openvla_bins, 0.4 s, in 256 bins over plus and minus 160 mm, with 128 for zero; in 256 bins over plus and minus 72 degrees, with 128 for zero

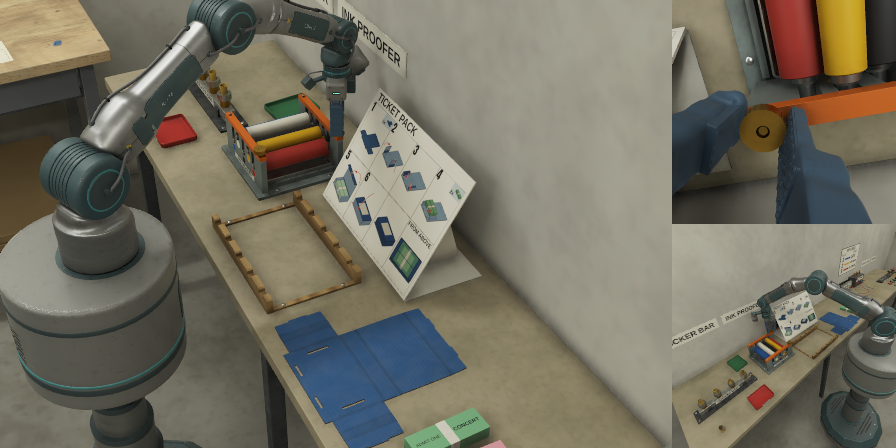R 2 -242 2258, 0 79 61, 2 -61 79, 27. Base. Camera 1324, -1 -79 -61

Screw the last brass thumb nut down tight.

127 126 129 128 121 123 105 128 128 128
